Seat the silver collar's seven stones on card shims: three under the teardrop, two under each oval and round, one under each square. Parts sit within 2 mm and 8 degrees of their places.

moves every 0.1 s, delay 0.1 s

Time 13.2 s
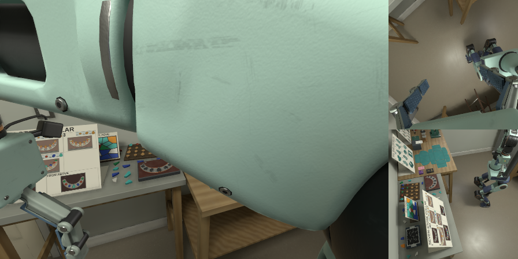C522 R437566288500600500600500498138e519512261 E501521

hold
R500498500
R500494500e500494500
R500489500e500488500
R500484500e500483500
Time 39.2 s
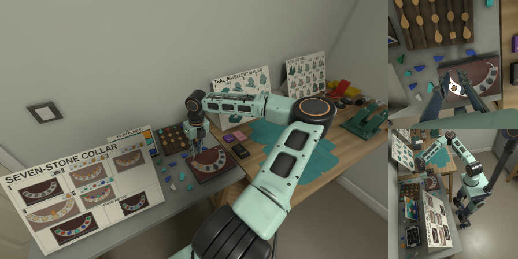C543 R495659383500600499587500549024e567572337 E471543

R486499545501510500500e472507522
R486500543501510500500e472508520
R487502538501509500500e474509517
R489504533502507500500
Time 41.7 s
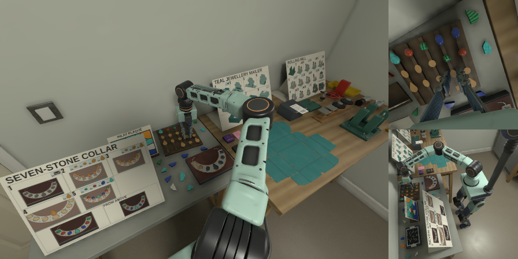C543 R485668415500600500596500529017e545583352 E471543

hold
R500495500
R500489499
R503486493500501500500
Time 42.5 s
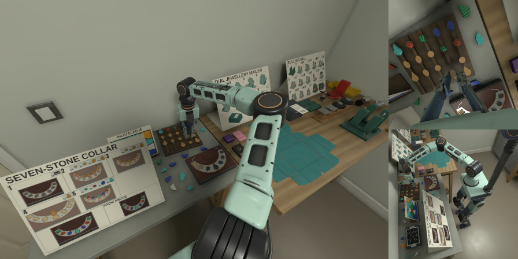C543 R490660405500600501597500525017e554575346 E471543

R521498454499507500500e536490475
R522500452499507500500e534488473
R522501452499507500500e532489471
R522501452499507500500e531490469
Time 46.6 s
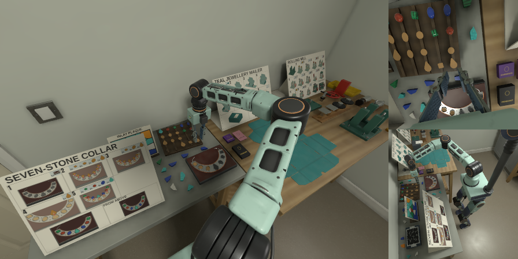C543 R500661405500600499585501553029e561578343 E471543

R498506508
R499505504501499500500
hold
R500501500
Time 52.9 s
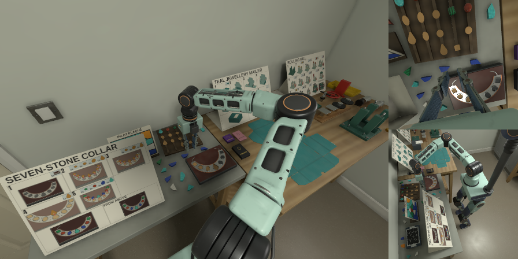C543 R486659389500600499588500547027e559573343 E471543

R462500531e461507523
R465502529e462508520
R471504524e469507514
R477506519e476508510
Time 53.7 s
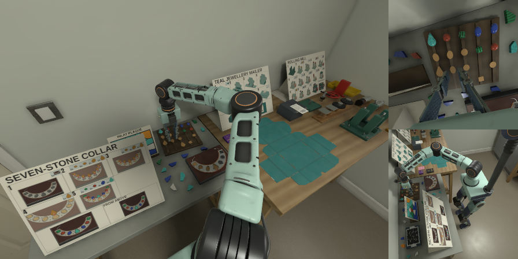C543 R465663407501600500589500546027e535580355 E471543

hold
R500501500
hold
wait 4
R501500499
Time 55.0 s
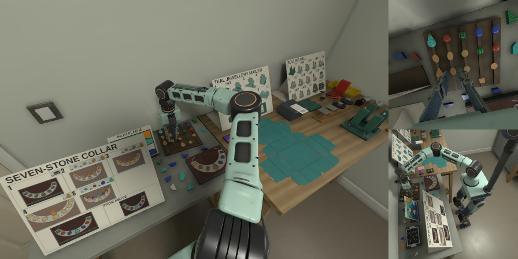C543 R465664406500600500589500546027e536580355 E471543

R501511500500503500500
R500508500
hold
hold
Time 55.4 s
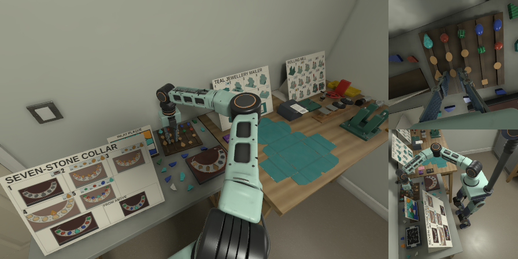C543 R466668406500600500590500543027e536582355 E471543

R500500500500500500489
hold
hold
hold
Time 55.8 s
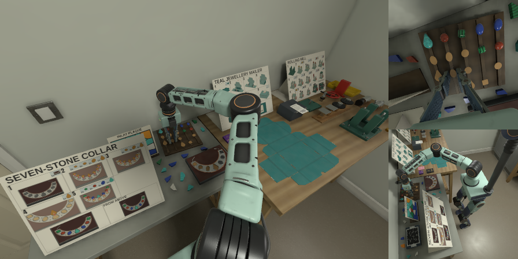C543 R466668406500600500591500543017e536582355 E471543

R500499500
R500495500
R501489499500499500500
R506485496500498500500e508495497
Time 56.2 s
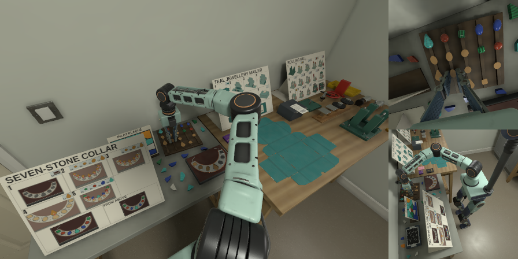C543 R466665406500600500590500543017e536580355 E471543

R512485493500497500500
R522487487500495500500
R531489481500493500500
R539493476500491500500e540491481
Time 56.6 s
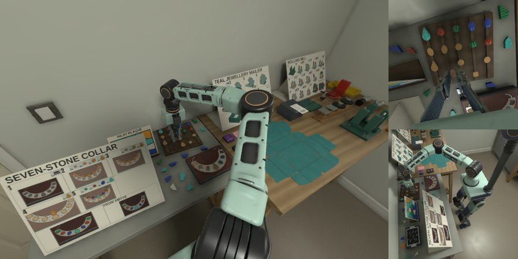C543 R477659399500600501586500551017e547575350 E471543

R542499474499490500500e542496478
R545501473499489499500e542496474
R545500473499489499500e541496471
R546500472499489499500e540497468
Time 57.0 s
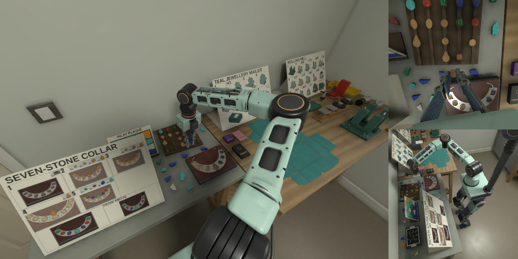C543 R497659387500600501576499565017e566573338 E471543

R544501473499490500500e536497467
R545501472499490500500e535499464
R544500473499489499500e532498463
R539502476499490499500e526500466
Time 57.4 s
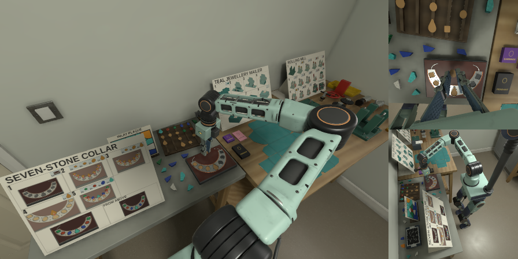C543 R514659377500600501566499575017e582572322 E471543

R533504479499492499500
R526505484499494500500
R519505489499496500500
R513505492499497499500
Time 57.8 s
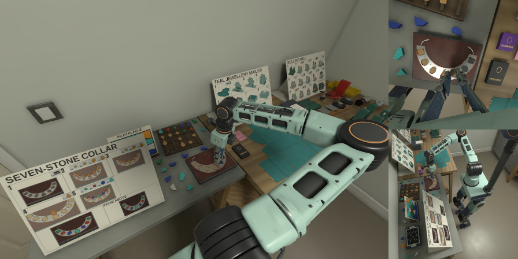C543 R526661369499600501558500581017e590572310 E471543

R508504495499498499500
R504503498
R501502500
hold
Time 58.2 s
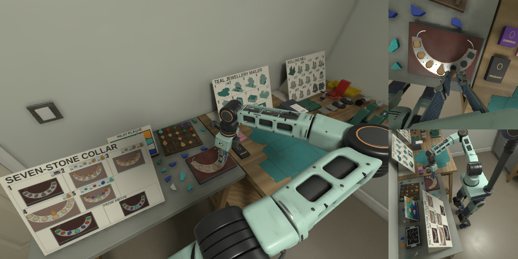C543 R528662368500600500557500582017e590573308 E471543

hold
hold
R498502503
R497503505e499506505
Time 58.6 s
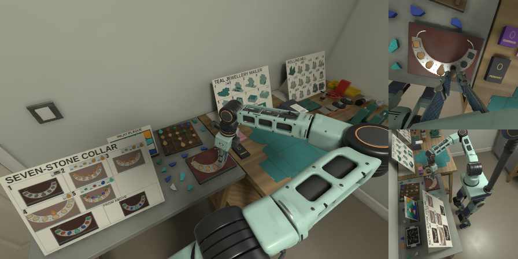C543 R527662368500600500557500582017e590573309 E471543

R498503504
R499503501
R500503500
R500502500500499500505
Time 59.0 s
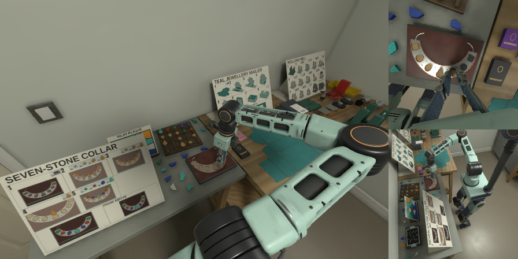C543 R527664369500600500557500582017e590574310 E471543

R500501500
hold
hold
hold
R500496500
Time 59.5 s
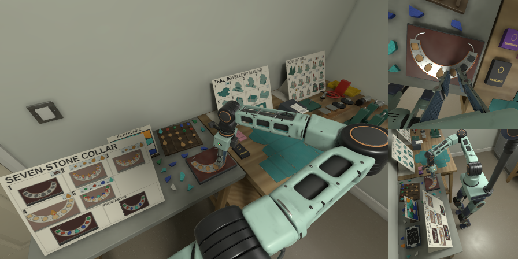C543 R527664369500600500556500583022e590575311 E471543

R500492500500501500500
R497490505500502500500
R492491511500504500504
R486493521500507500500e488499520
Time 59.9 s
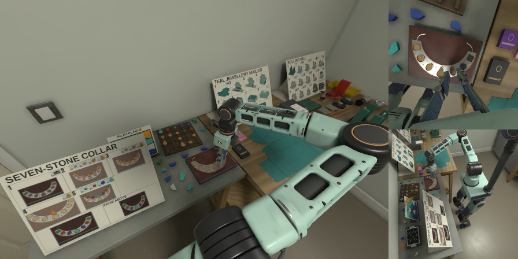C543 R526660371500600500558500581022e588572313 E471543

R481495528500509500500e483503528
R477497534500512500500e478502532
R474499539501513500500e474503534
R472500541501514500500e470504535
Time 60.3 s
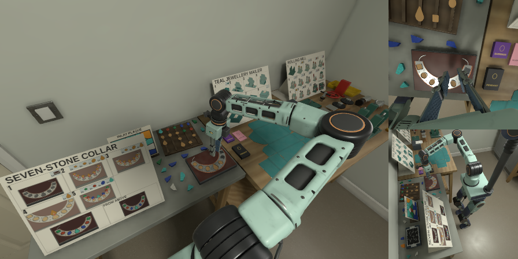C543 R516659386500600499572500569026e578573327 E471543

R472500541501514501500e469505533
R473500541501514501500e467505531
R474500540501514500500e465505529
R476502536501512500500e467507525
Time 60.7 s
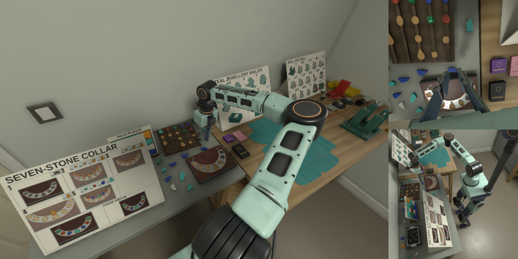C543 R505659402500600499584501555026e563576341 E471543

R479504531501510500500e471508520
R485506524502508500500e479509514
R488507518502507500500e484507510
R493507512
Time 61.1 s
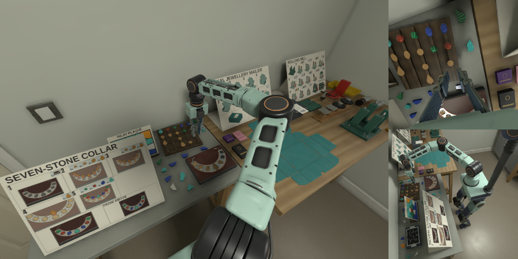C543 R496661415500600499591500540026e552580348 E471543

R496506507501502500500
R498505503
R499503501
hold
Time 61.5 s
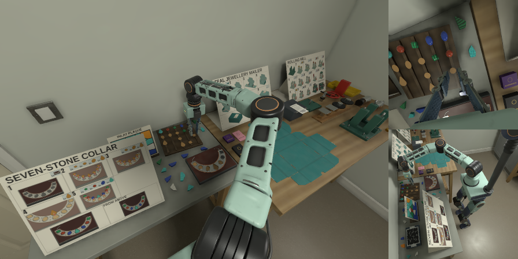C543 R495664417500600500592500539026e550581350 E471543

hold
R500505500
R500510501
R500511501
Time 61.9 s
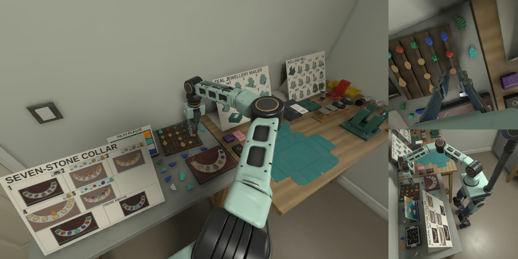C543 R495665417500600500592500539026e550582350 E471543

R500507500
R500503499
R500501500
hold
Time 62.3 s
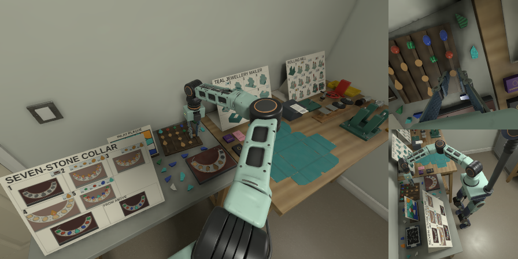C543 R495668417500600500592500539026e550583350 E471543

R500500500500500500492
hold
R500500500
hold
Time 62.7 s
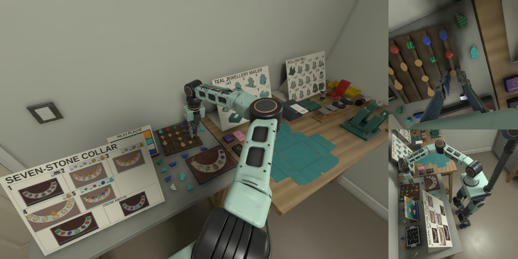C543 R495668417500600500592500539019e550583350 E471543

hold
R500495500
R500489499
R504485495500501500500
R509485490e513492492
R515485483e521491487
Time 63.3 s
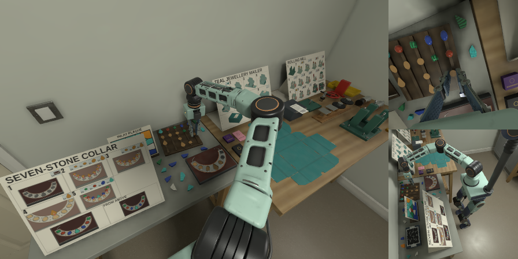C543 R497662415500600500592500538019e553579348 E471543

R521489477500501500500e527491483
R526494472500502500500e531492479
R529499468499502500500
R530500465499502500500
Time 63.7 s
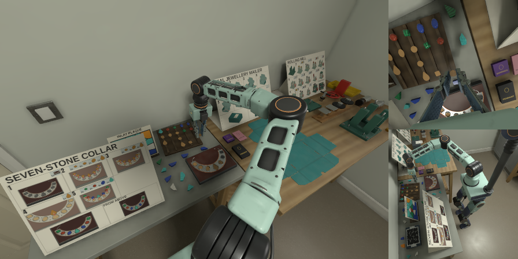C543 R506659405500600501593499536019e567575338 E471543

R530500466499502500500e531493471
R531501465499502500500e530496469
R529501467499502500500e527496469
R526502470e522495471
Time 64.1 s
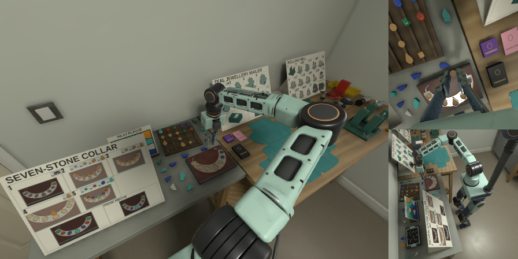C543 R521659388500600501594500533019e580572324 E471543

R522503475499501500500e517498476
R518505481
R513505486499501500500
R509505490
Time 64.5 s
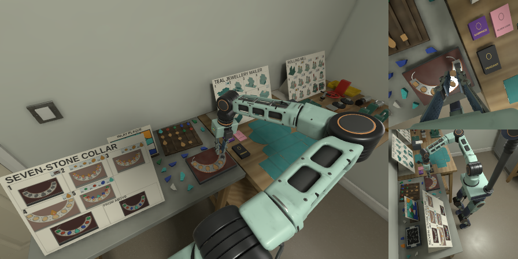C543 R528660379500600501595500532019e587571314 E471543

R505504495
R503503498
R500502499499500500500
hold
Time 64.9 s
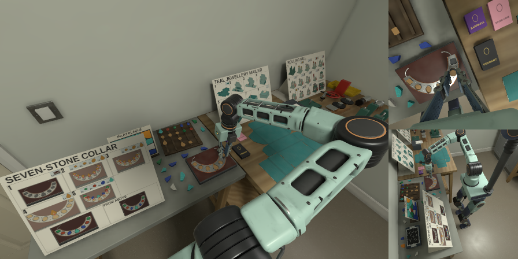C543 R530662377500600500595500532019e587571313 E471543

hold
hold
R501503500
R501505500
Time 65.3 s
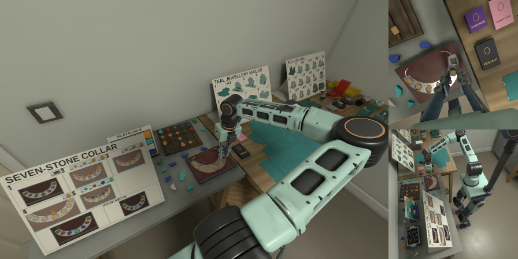C543 R530663377500600500595500532019e587571313 E471543

R501505500
R500503500500500500505
hold
hold
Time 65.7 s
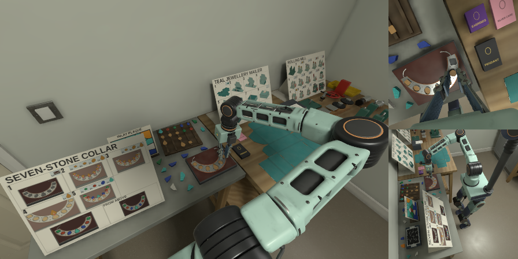C543 R530664377500600500595500532024e587572314 E471543

hold
hold
R500496500
R499492500e500498499
R495490503e498499503
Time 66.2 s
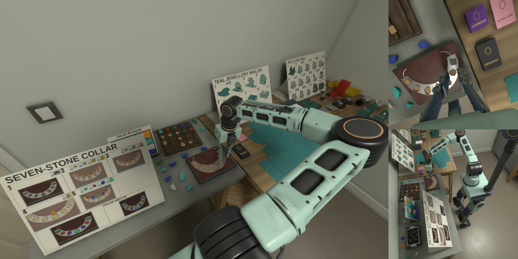C543 R530662377500600500595500532024e587571313 E471543

R488492508500499500500
R479494514500497500500
R471495519500496500500e481501527
R463496524500496500500e476504533
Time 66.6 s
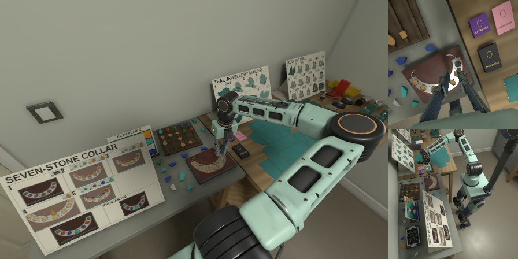C543 R521659383500600500594500535024e582571321 E471543

R459499527500495500500e471506536
R457500528501495500500e468506535
R459500527501495500500e468507531
R463502524501495500500
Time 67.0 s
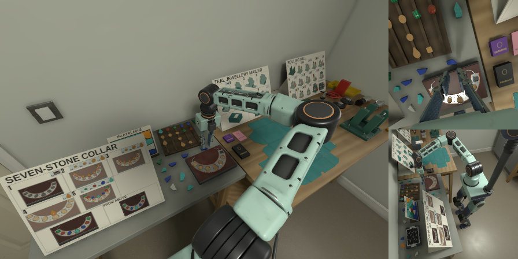C543 R505659393500600499591500541024e568574337 E471543

R468505521501496500500
R475506517501497501500
R481507513501498501500
R488507508501499500500
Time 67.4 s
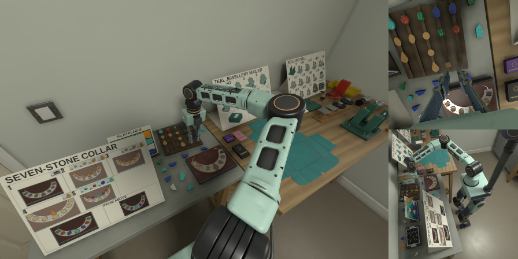C543 R493661402500600499589500546024e557576345 E471543

R493506504501499500500
R498504502e499506502
R500503501
hold
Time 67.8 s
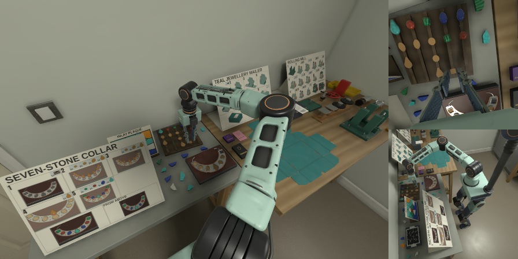C543 R490663404500600500588500547024e555578346 E471543

hold
hold
R500505500
R500510499
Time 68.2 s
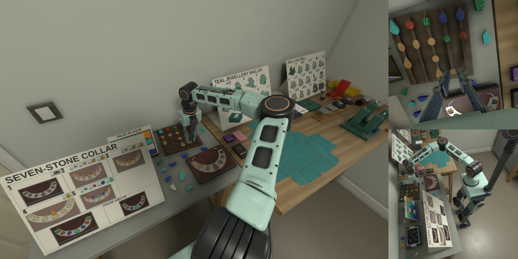C543 R490665404500600500588500547024e555578346 E471543

R500510499
R500507500
R499504500
hold
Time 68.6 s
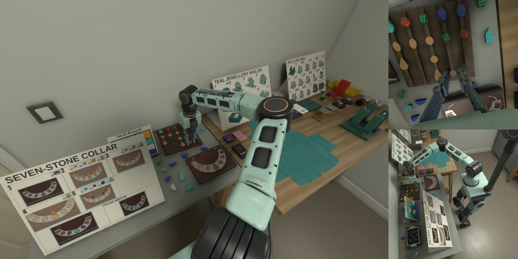C543 R490668404500600500588500547024e555580347 E471543

R500500500
R500500500500500500491
hold
R500500500
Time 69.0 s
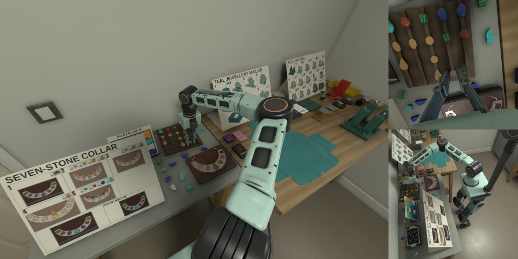C543 R490668404500600500588500547016e555580347 E471543

hold
R500499500
R500495500
R501489500
R506486498500501500500e506496496
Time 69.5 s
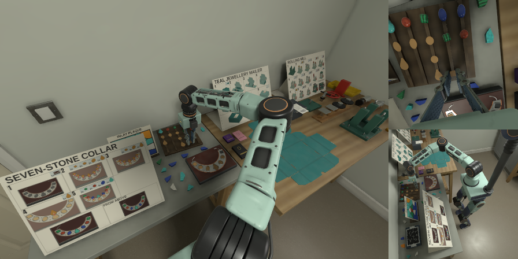C543 R490665404500600500588500547016e555578346 E471543

R512485495500503500500
R521486490500504500500
R529488486500505500500
R536495483499507500500e528493478
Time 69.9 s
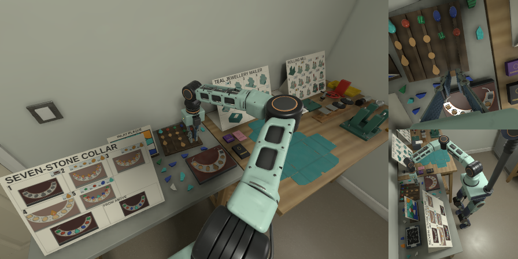C543 R497660400500600501590500543016e563574341 E471543

R541499482499507500500e531496474
R543501481499507500500e531495471
R540500481499508500500e527495472
R536502483500507500500e523497474
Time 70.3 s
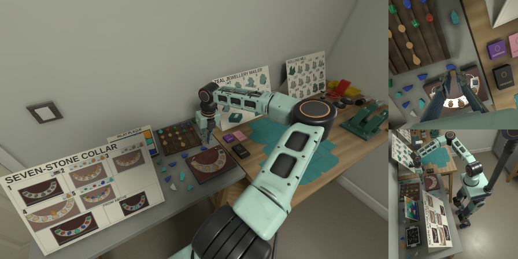C543 R514659392500600500595500533016e577572328 E471543

R531503486500506499500e519499477
R525504488499505499500
R519505491499503500500
R512505495499502500500
